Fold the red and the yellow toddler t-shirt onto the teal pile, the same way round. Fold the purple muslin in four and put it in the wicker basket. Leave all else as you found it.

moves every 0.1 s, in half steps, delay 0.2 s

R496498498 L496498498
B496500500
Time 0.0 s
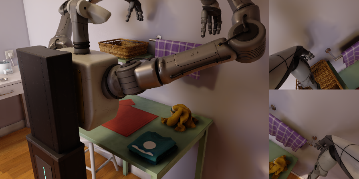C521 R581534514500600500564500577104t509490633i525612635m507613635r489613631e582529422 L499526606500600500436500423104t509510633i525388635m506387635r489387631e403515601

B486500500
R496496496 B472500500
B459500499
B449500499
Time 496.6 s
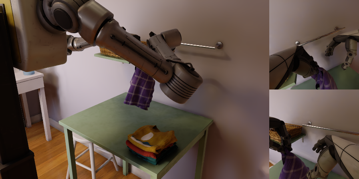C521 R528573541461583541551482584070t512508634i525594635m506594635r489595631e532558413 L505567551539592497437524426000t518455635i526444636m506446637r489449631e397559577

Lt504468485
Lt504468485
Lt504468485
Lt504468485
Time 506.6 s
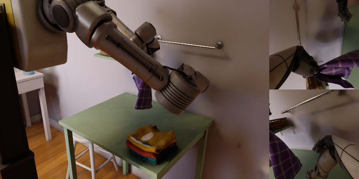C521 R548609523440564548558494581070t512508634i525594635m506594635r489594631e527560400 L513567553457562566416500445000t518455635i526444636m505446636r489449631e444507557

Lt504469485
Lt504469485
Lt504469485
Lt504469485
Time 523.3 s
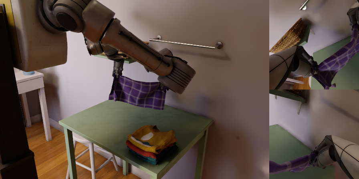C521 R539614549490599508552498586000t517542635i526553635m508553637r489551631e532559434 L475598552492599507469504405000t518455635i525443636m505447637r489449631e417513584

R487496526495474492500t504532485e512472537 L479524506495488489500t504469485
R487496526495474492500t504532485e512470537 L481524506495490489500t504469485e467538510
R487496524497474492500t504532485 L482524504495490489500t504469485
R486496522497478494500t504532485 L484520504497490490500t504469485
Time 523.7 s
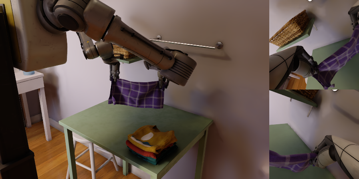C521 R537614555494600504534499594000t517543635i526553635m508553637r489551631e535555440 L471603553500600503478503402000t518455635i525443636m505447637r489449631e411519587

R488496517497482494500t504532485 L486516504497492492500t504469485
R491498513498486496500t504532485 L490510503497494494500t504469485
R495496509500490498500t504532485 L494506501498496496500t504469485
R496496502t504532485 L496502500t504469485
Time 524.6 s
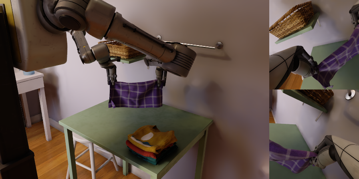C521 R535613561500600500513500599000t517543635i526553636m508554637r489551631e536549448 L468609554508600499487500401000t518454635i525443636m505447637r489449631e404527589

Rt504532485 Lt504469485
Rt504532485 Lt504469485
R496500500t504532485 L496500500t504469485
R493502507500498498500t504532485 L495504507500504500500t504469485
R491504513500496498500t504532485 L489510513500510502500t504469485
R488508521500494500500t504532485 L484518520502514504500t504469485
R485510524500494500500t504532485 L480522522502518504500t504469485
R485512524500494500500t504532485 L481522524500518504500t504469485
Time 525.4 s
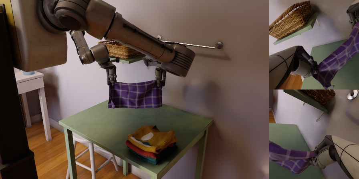C521 R534614563500600500511500599000t517543635i526553636m508554637r489551631e536550449 L467611556507600499482500402000t518454635i525443636m505447637r489449631e403527590

R485512526500494500500t504532485 L481522524500518504500t504469485e477488513
R487510526500494500500t504532485 L481522526500518504500t504469485
R487510524502494500500t504532485 L483520524502518504500t504469485
R488510519502496500500t504532485 L484518520502516504500t504469485
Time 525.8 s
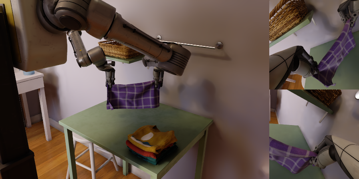C521 R531618568500600500507500600000t517543635i526553636m508554637r489551631e533551455 L463616562504600499469500405000t518454635i526443636m505447637r489449631e398526592

R490508515500496500500t504532485 L486514516500512504500t504469485
R491504511t504532485 L489510511500508502500t504469485
R495502507500498498500t504532485 L493506507500506502500t504469485
Rt504532485 Lt504469485
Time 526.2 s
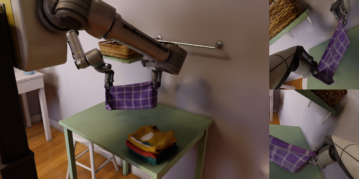C521 R529620573499600500503500600000t517543635i526553636m508554637r489551631e531551460 L460620566500600500459500409000t518454635i526444636m505447637r489449631e393525594

Rt504532485 Lt504469485
Rt504532485 Lt504469485
Rt504532485 Lt504469485
Rt504532485 Lt504469485
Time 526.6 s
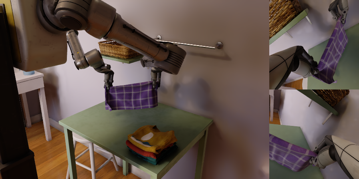C521 R529620573500600500503500600000t517543635i526553636m508554637r489551631e531551461 L460621567500600500457500410000t518454635i526444636m505447637r489449631e392524594

Rt504532485 Lt504469485
Rt504532485 L500500498t504469485
Rt504532485 Lt504469485
Rt504532485 Lt504469485
Rt504532485 Lt504469485
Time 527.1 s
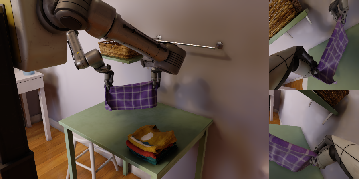C521 R529620573500600500503500600000t517543635i526553636m508554637r489551631e531552461 L460621567500600500457500410000t518454635i526444636m505447637r489449631e393524594

Rt504532485 Lt504469485
Rt504532485 Lt504469485
Rt504532485 Lt504469485
Rt504532485 Lt504469485
Rt504532485 Lt504469485
Rt504532485 L498500498t504469485
R498500498t504532485 L498506498t504469485
R498504496t504532485 L500516496t504469485
R499508494t504532485 L499524494t504469485e509516493
R503510492500502500500t504532485 L501526492t504469485e511518491
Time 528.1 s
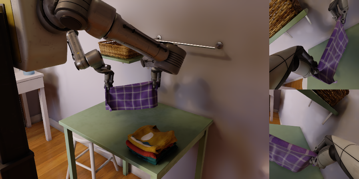C521 R529620573500600500503500600000t517543635i526553636m508554637r489551631e530552461 L460622567500600500457500410000t518454635i526444636m505447637r489449631e393525594

R507512489t504532485 L505526489t504469485e513522489
R509512489500502500500t504532485 L511524489t504469485e515522488
R515514488500502500500t504532485 L515522488500498498500t504469485e519522486
R519512488500504500500t504532485 L519518488500496498500t504469485
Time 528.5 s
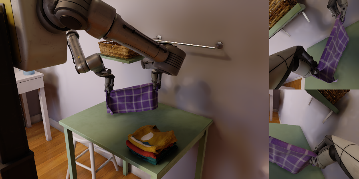C521 R530623572500600500504500600000t517543635i526553636m508554637r489551631e530553461 L461627565500600500457500410000t518454635i526443636m505447637r489449631e395529592

R521512486t504532485 L521514488500496500500t504469485
R520514484t504532485 L521514486500496500500t504469485
R516516484502502500500t504532485 L516514484502494500500t504469485
R514518482502504500500t504532485 L514514480500494500500t504469485
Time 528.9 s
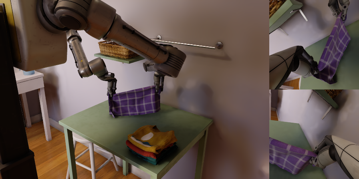C521 R534626570500600500506500600000t517543635i526553636m508554637r489551631e530554459 L465632563500600500459500409000t518454635i526443636m505447637r489449631e399533589

R512518481500504500500t504532485 L512512481500494500500t504469485
R510516481t504532485 L510510481500494500500t504469485
R508514483500502500500t504532485 L508508483t504469485e521512486
R506512485t504532485 L507508487502496500500t504469485e517508488
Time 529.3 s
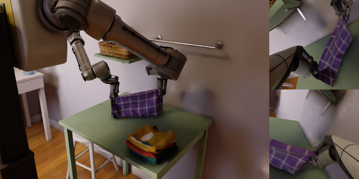C521 R537630566500600500508500600000t517543635i526553636m508553637r489551631e530555456 L469635560500600500463500407000t518454635i526443636m505447637r489449631e403538586

R503508488500502500500t504532485 L503504490t504469485
R501504492t504532485 L501502492t504469485
Rt504532485 Lt504469485
Rt504532485 Lt504469485
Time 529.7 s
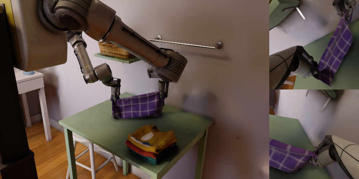C521 R539633564500600500509500600000t517543635i526553636m508553637r489551631e530557454 L471637557500600500466500406000t518454635i526443636m505447637r489449631e406540583

Rt504532485 Lt504469485
Rt504532485 Lt504469485
Rt504532485 Lt504469485
R496498498t504532485 Lt504469485
R495502494t504532485 L497502494500498500500t504469485
R496508486t504532485 L497506488t504469485
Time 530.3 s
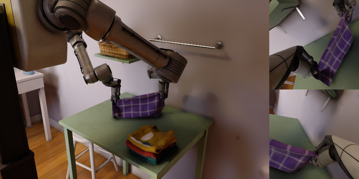C521 R539634563500600500510500600000t517543635i526553636m508553637r489551631e530557454 L471637556500600500466500406000t518454635i526443636m505447637r489449631e406541583

R498514478502502500500t504532485 L496510480502496498500t504469485
R495520474504504500500t504532485 L495514474502496498500t504469485
R495524472t504532485 L495516470502496500500t504469485
R495522470502502500500t504532485 L495516472504496500500t504469485
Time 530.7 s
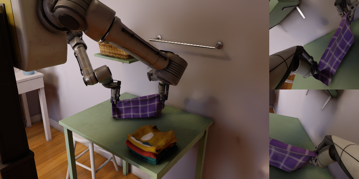C521 R539636560500600501511499599000t517543635i526553636m508553637r489551631e530558451 L470639554500600501468501405000t518454635i526443636m505447637r489449631e407543581

R495520472502502500500t504532485 L497516470504496498500t504469485e515524476
R497522472504504498500t504532485 L497516472504494498500t504469485e516520478
R497522472t504532485 L497516470t504469485
R497522470502502500500t504532485 L497518472502496500500t504469485
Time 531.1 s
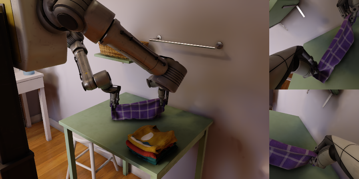C521 R539641555500600503512497599000t517543635i526553636m508553637r489551631e528563445 L470643548501600503471504404000t518454635i526443636m505447637r489449631e409548577

R497520470502502500500t504532485 L497518470502496500500t504469485
R497518470502502500500t504532485 L497516472502496500500t504469485
R497518470502502500500t504532485 L499516470502496500500t504469485
R497518470502502500500t504532485 L499516470502494500500t504469485e501534472
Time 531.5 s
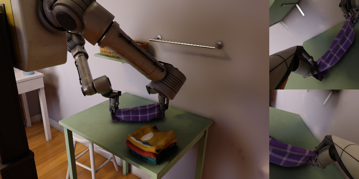C521 R538646548501600505514495599000t517543635i526553636m508553637r489551631e526567439 L470647542501600505474505403000t518454635i526443636m505447637r489449631e411553572

R497520470t504532485 L499516470t504469485e489542471
R497518470t504532485 L497518470500496498500t504469485
R499518470t504532485 L497518470500496498500t504469485
R499518470502502500500t504532485 L499518470502494498500t504469485
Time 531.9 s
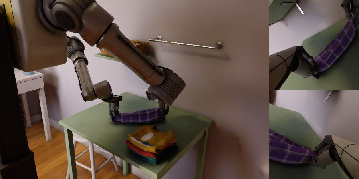C521 R539651542501600506515494599000t517543635i526553636m508553637r489551631e524570433 L470651535501600506477506403000t518454635i526443636m505447637r489449631e411561566

R501518470t504532485 L501516470t504469485
R499518470t504532485 L499516470502496500500t504469485
R499512474t504532485 L499514472500496500500t504469485
R497510476t504532485 L498512478500496500500t504469485
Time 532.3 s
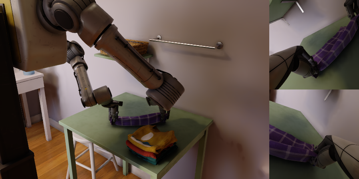C521 R539655536501600507516493598000t517543635i526553636m508553637r489551631e523572428 L470655529502600507481507402000t518454635i525443636m505447637r489449631e412566559

R498508482t504532485 L498510484t504469485
R499506488t504532485 L499506488t504469485e496514486
Rt504532485 Lt504469485
Rt504532485 L498500498t504469485
